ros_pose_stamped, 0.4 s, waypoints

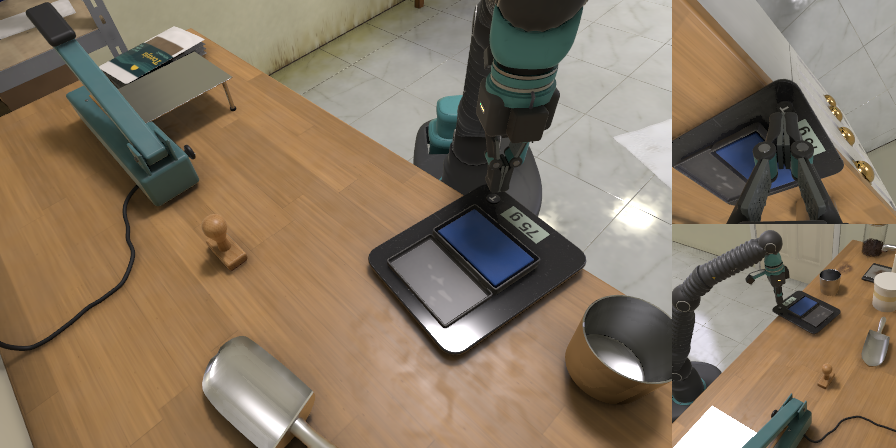R 546 -86 959, 6 -1 -100, -12 99 -1, 0. Camera 955 -225 1376, -63 -12 -77, -6 99 -11
pose: {position: {x: 0.5459, y: -0.0861, z: 0.9592}, orientation: {x: -0.059, y: 0.998, z: -0.006, w: 0.030}}
gripper: {position: 0.0000}

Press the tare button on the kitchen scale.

pose: {position: {x: 0.5456, y: -0.0861, z: 0.9355}, orientation: {x: -0.059, y: 0.998, z: 0.001, w: 0.009}}
